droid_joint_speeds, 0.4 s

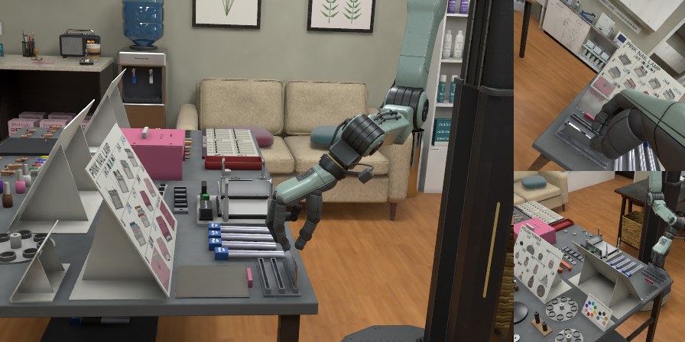R joints -57 16 79 -34 -74 61, 479 434 91, 5 0 -100, 100 1 5, 10, tips 20 42 149, 31 70 150, 8 71 150, -13 48 80. Torso joints 748. Base. Camera 677 1608 577, -10 -96 -27, -100 9 4

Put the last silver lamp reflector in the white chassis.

[-0.01, 0.00, -0.10, -0.02, 0.08, 0.06, 0.91, 0.000, 0.000, 0.000, 0.000, 0.000, 0.000, 0.000, 0.000, 0.000, 0.000, 0.000, 0.000, 0.000, 0.000, 0.000, 0.000]
